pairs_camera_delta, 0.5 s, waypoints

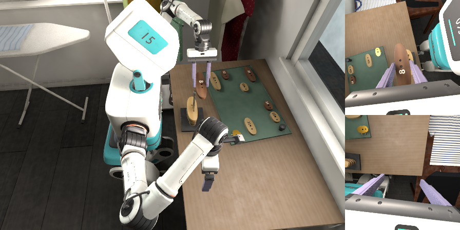R 114 195 815, 2 59 81, -2 81 -59, 128. L 136 -149 1094, 3 86 50, -100 4 0, 50. Base. Camera 1866, -2 -59 -80

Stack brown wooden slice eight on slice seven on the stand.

R: position x=+0 y=+0 z=+0 | L: position x=-32 y=+21 z=-9 rotation rx=-0.7 ry=-0.2 rz=+0.2 grip=-13 | base forward=+0 left=+0 turn_left=+0.0
